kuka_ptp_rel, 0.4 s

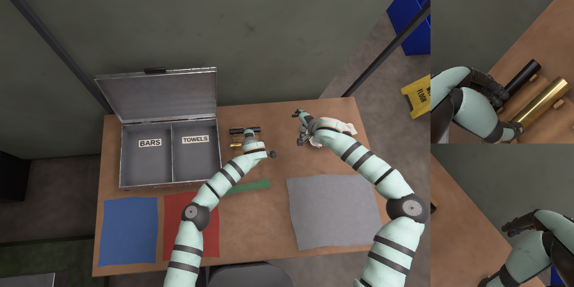R joints 101 60 -99 75 96 -48 52, 682 -257 992, 5 0 -100, 99 9 5, 81, tips 13 -11 103, 18 88 105, 4 90 105. L joints 86 7 -58 46 58 -82 82, 661 -62 918, 4 0 -100, -100 -1 -4, 35, tips 13 -16 104, 18 -64 105, 3 -63 105. Torso joints 234. Base. Camera 307 109 1891, 34 -3 -94, -9 -100 0

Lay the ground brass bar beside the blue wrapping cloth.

L: PTP_REL {A1 -0.87, A2 -2.45, A3 -0.87, A4 -5.60, A5 -1.72, A6 5.13, A7 -3.31}
L: GRIP(35.5)
